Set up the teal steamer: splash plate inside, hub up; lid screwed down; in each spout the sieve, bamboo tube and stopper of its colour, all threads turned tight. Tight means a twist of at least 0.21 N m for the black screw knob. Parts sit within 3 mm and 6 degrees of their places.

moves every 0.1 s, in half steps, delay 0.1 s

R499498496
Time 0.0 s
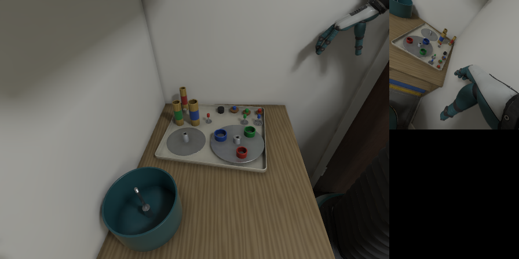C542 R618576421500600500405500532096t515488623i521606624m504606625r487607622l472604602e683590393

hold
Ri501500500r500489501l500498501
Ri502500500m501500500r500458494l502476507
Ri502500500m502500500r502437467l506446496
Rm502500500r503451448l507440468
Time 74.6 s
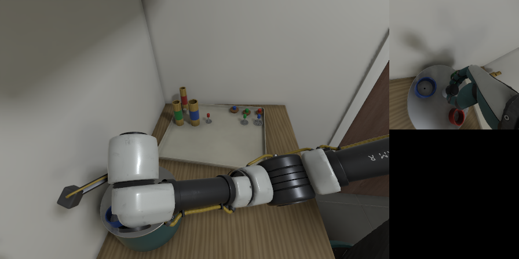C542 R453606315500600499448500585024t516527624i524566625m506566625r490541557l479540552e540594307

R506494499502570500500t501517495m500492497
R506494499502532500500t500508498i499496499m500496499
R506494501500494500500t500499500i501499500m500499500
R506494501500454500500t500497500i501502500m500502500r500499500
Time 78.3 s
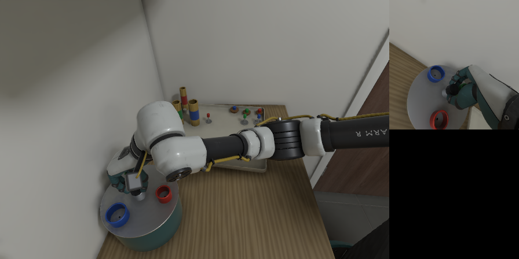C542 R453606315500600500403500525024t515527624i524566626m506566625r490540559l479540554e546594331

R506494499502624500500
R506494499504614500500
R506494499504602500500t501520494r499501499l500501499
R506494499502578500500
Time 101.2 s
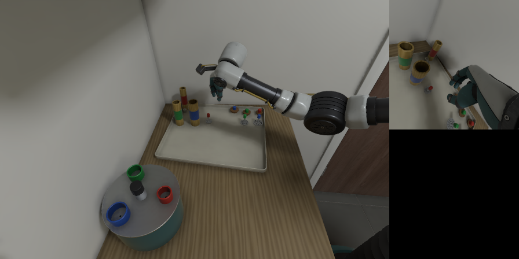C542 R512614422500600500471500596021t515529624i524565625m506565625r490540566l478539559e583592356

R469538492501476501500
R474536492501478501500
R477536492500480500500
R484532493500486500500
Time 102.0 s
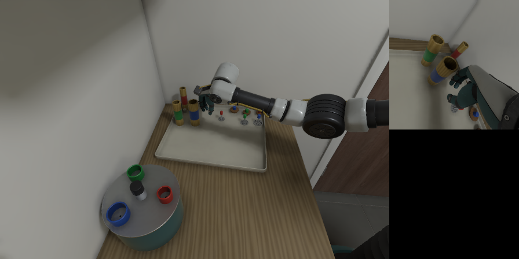C542 R502629420500600500449500586021t515529624i524565625m506565625r490540566l478539559e581592353

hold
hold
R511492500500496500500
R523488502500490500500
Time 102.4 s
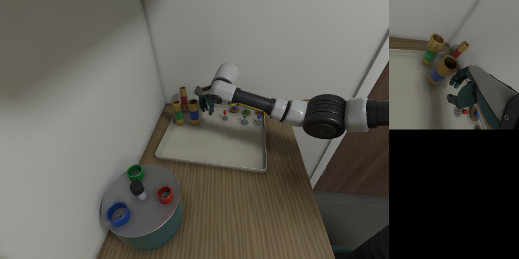C542 R502629420500600500448500586021t515529624i524565625m506565625r490540566l478539559e581592353

R541484506500480500500
R555482509500474500500
R565482510500468500500
R567482511500466500500
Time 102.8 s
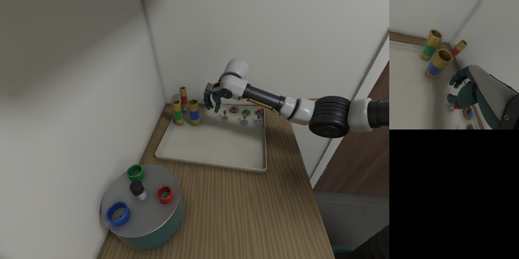C542 R510627421500600500438500578021t515529624i524565625m506565625r490540566l478539559e589597358

R561490508501468499500
R550498506500474500500
R531510502500484500500
R516514501500492500500
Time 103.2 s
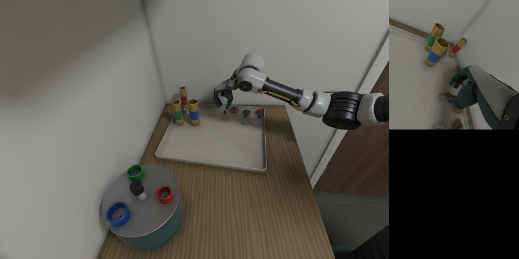C542 R520626423500600500424500565021t515529624i524565625m506565625r490540566l478539559e605600368

R506510497
R503504497
hold
hold
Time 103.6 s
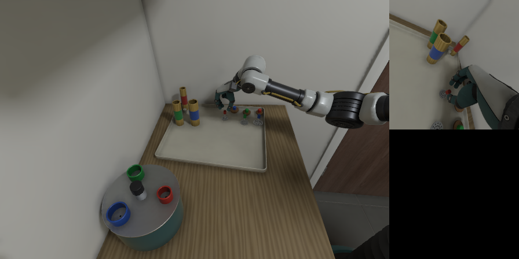C542 R521629423500600501423500564021t515529624i524565625m506565625r490540566l478539559e608601370

R501506499499498501500
R501518499t500505500i500495500m500495500
R503526500
R503524497t500505500i500494500m500495500
R503514497t500505500i500494500m500495500
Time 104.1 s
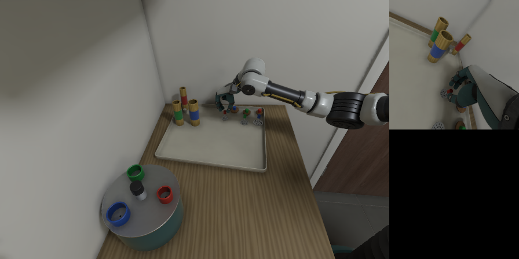C542 R521632423500600500422500563014t515532624i524562626m506561625r490540566l478539559e609601369

Rt500504500i500494500m500495500
Rt500505500i500494500m500495500
Rt500499500i499494500m500500499
Rt501505498i499498499m500498498r500500499
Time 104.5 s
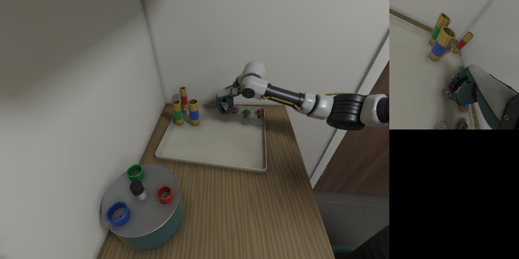C542 R521634423500600500422500563006t515535625i524555626m506557626r490540566l478539559e609602369

Rt501510497i499497498m500496498r500500497l501500498
Rt501511497i499499498
Rt501509497i499497498r500500497l501501497
Rr500500497
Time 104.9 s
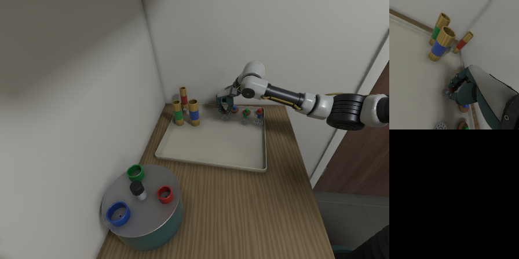C542 R521634423500600500422500563004t515537624i524555626m506557625r490540564l479539558e609602369

Rt501507498m500495498r500500497l500500498
Rr500500497l500500498
R501488499
R504474498r500501497l500501498
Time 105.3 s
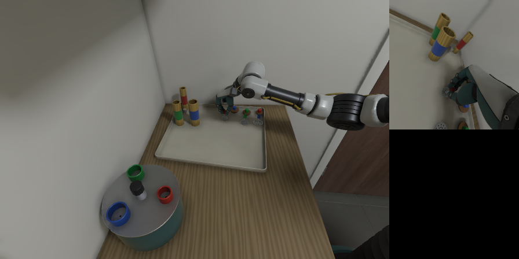C542 R521634423500600500422500563004t515537624i524555625m506557625r490540561l479540555e609602369

R503458494
R500450489
R494452478t500508497r500501499l500501498
R486458465499498499500
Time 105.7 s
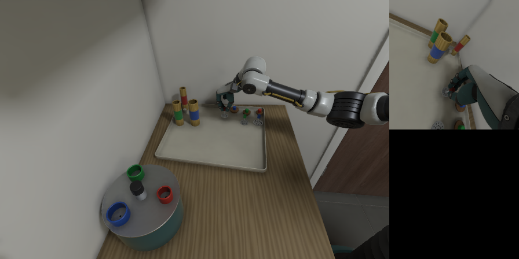C542 R521629423500600500422500563004t515537624i524555625m506557625r490541558l478541553e609601370

R480466454
R477470445r500501499
R474472440500498500500
R471472429500496500500
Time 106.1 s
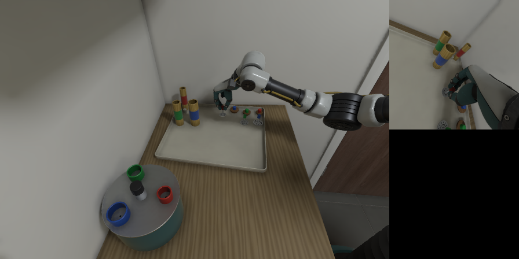C542 R518622415500600499422501562004t515537624i524555625m506557625r490542557l478542551e605601367

R464470416500496500500
R457466401500494500500
R454466392
R451464387500494500500
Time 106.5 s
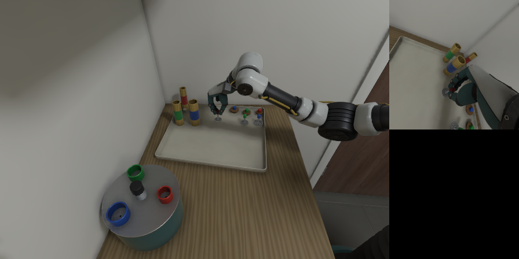C542 R511617401500600499420501560004t515537624i524555625m506557625r490542557l478542551e597604359

R451466387
R451464387500494500500
R452466388500494500500
R453466389500494500500
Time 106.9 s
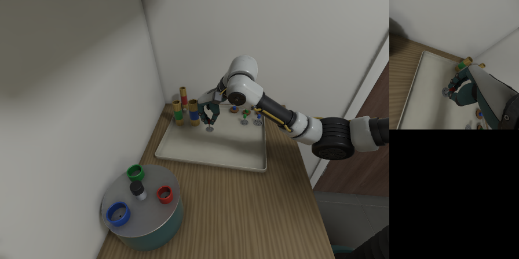C542 R501612380500600499418501558004t515537624i524555625m506557625r490542557l478542551e585605343

R452466388500494500500t499507498i499497499
R451466387
R452466388500496500500
R452466391500496500500
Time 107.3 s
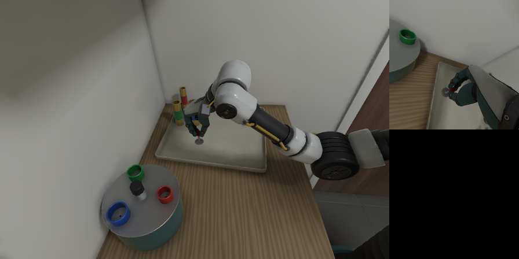C542 R492606359500600499416501555005t515536624i524555625m506557625r490542557l478542551e575602326

R452464391501494501500
R452466391501494501500
R456470398
R464474413500496500500
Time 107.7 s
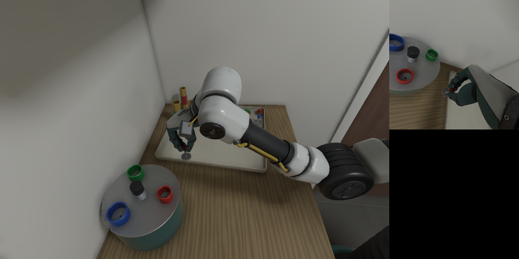C542 R483600339500600500415500552005t515536624i524555625m506557625r490542557l478542551e568594310

R471480431
R477484443
R479488450499498501500
R482488452
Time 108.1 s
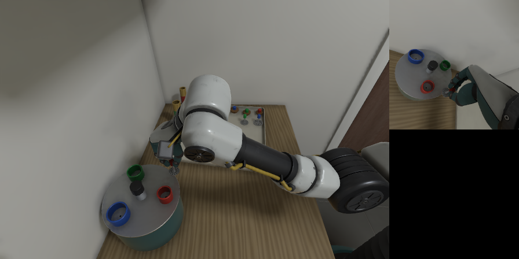C542 R476597325501600500414501550005t515536624i524555625m506557625r490542557l478542551e565588301

R482492452499496501500
R482496452
R485506461
R492514473
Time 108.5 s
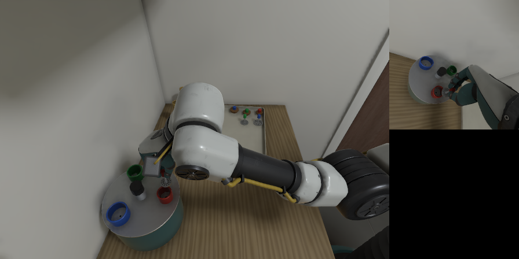C542 R472596316500600499413500549005t515536624i524555625m506557625r490542557l478542551e564584297

R498514487
R501510493
hold
hold
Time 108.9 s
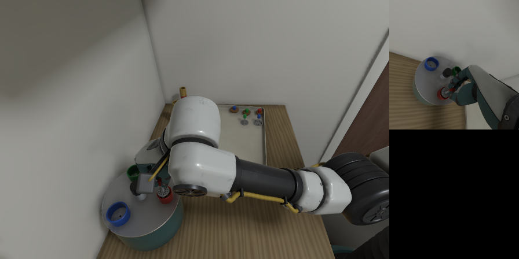C542 R471598313500600499413500549005t515536624i524555625m506557625r490542557l478542551e565584295

R501496499
R501496499503500500500
R503496497508500500500
R504498496514500500500
R504504496514500500500
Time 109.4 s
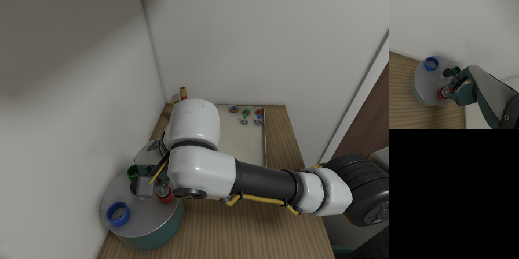C542 R471599313500600502413499549005t515536624i524555625m506557625r490542557l478542551e565583295

R503508497
R501510499
R501510499
R503510500
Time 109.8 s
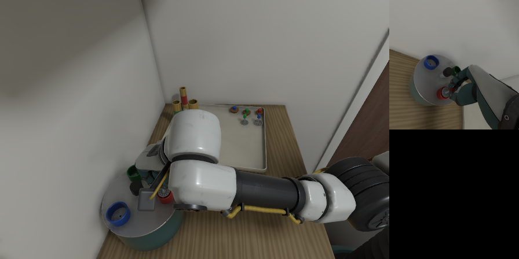C542 R471601313500600507413497549005t515536624i524555625m506557625r490542557l478542551e565584293

R504510498
R503510497
R503510497
R501510499
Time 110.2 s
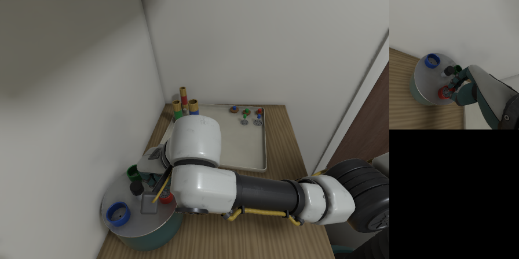C542 R471603313500600507413497549005t515536624i524555625m506557625r490542557l478542551e566586293

R501510499
R501510499
R503510497
hold
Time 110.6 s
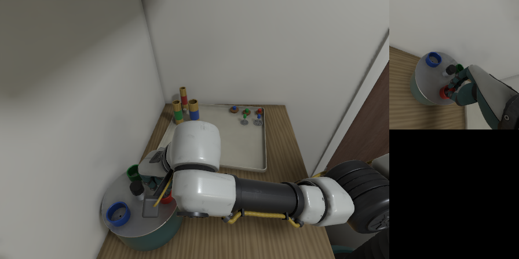C542 R471606313500600507413497549005t515536624i524555625m506557625r490542557l478542551e566587293

hold
R501496499
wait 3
Rt500506498i500498499
R504494498t500502500i500499500m500499500
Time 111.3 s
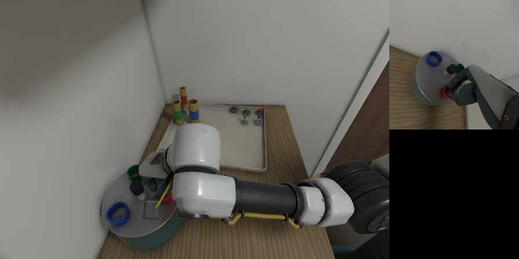C542 R471607313500600507413497549005t515536624i524555625m506557625r490542557l478542551e567588293

R504492498t500499500i500501500m500501500
R503490497t500497500i500503500m500503500
R503482497t500495500i500505500m500505500
R503470500t500492500i500510500m500508500r500499502l501498502
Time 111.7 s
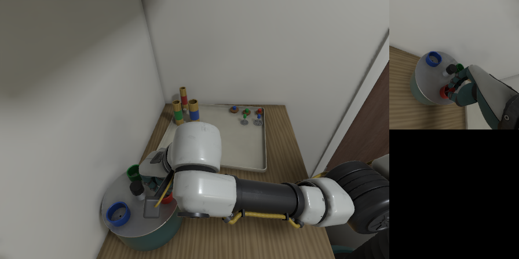C542 R471606313500600507413497549009t515534624i524557625m506559626r490542557l478542551e567587293

R509464508500502500500t500495500i500507500m500506500r500498506l500499503
R516466521500506500500m500503500r500500505l500498506
R526480536500510500500r500499503
R532490550500514500500r500500502l500500503
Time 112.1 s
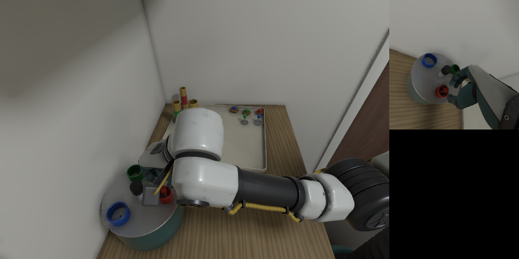C542 R473600315500600507414497551022t515528624i524565625m506566626r490541562l478540556e566586294

R544502567497518500500r500500502l501500502
R551506579497522500500r500500502
R560514593499526499500r500500502
R566518602500528500500l500500501
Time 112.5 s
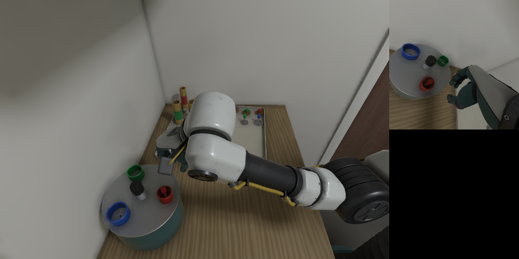C542 R481601328501600505421497561023t515528624i524565625m506566626r490541564l479539559e568592299

R570520606500528500500r500500502
R573520606499528501500
R576520603499528499500
R577522601499530499500
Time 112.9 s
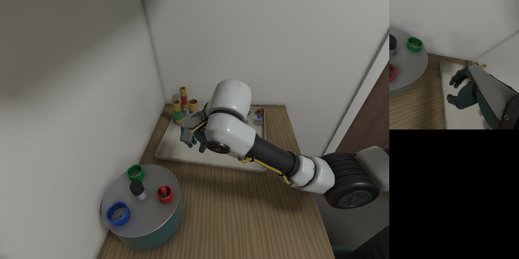C542 R494606349501600504433498574023t515528624i524565625m506566626r490541566l479539559e573601310

R579522597500530500500
R582520597499530501500
R584520597499528501500
R586520596499528501500
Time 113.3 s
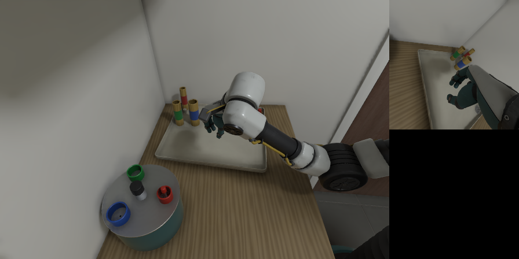C542 R508610367501600503449499586023t515528624i524565625m506566626r490541566l479539559e581609324

R589522593500528500500
R591520590500530500500
R595520585500530500500
R595520583499528501500
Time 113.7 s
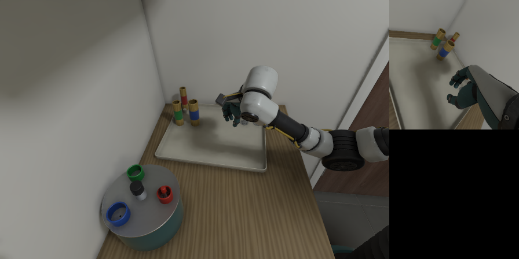C542 R525615385501600502465499594023t515528624i524565625m506566626r490541566l479539559e594614341

R595520580499528501500
R591518576497526500500
R578516563500524500500
R564516552500520500500
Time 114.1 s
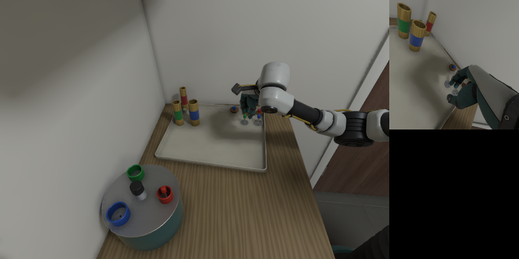C542 R542620400500600500483500598023t515528624i524565625m506566626r490541566l479539559e613612360

R550514540500516500500
R543514533500512500500
R539516529500512500500
R536520526499510501500
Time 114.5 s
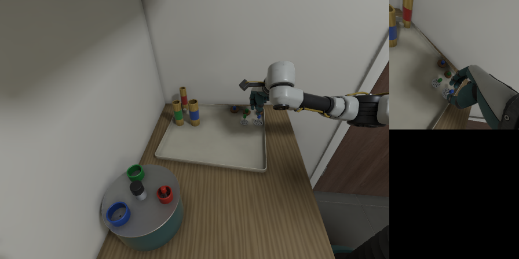C542 R552623408500600500493500600023t515528624i524565625m506566626r490541566l479539559e627605372

R527522521499508501500
R517524514500506500500
R507516504
hold
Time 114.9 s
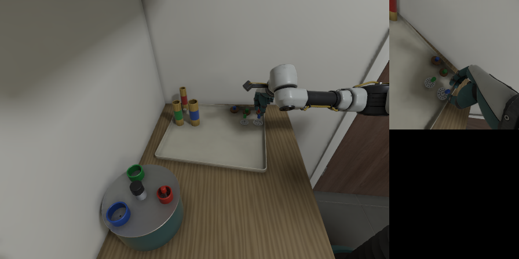C542 R556628412500600500498500600023t515528624i524565625m506566626r490541566l479539559e635600378

R501498499
hold
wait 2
R500508497
R500520497t500505500i500496500m500494500
